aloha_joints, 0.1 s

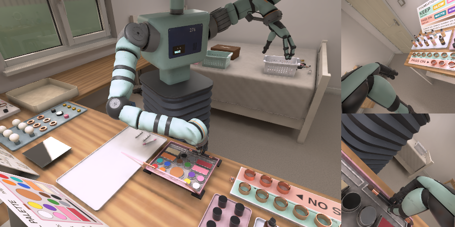R joints 36 40 -50 88 -117 85 78, 375 -129 41, 0 0 -100, -41 91 0, 5, tips 13 27 106, 20 44 106, 5 45 105. L joints 113 79 -89 132 -127 86 -124, 418 177 411, 0 0 -100, -100 0 0, 81, tips 13 10 103, 18 -89 104, 3 -90 105. Torso joints 326. Base. Camera 863 -554 642, -73 43 -53, 53 85 -4
[1.964, 1.378, -1.545, 2.297, -2.217, 1.496, -2.164, 1.00, 0.013, 0.010, 0.103, 0.018, -0.089, 0.104, 0.003, -0.090, 0.105, 0.626, 0.693, -0.881, 1.542, -2.047, 1.478, 1.361, 0.06, 0.013, 0.027, 0.106, 0.020, 0.044, 0.106, 0.005, 0.045, 0.105, 0.326, 0.000, 0.000, 0.000]

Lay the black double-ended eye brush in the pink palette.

[1.964, 1.378, -1.545, 2.297, -2.217, 1.496, -2.163, 1.00, 0.013, 0.010, 0.103, 0.018, -0.089, 0.104, 0.003, -0.090, 0.105, 0.606, 0.685, -0.870, 1.544, -2.056, 1.453, 1.392, 0.00, 0.016, 0.039, 0.103, 0.019, 0.041, 0.104, 0.005, 0.043, 0.104, 0.326, 0.000, 0.000, 0.000]
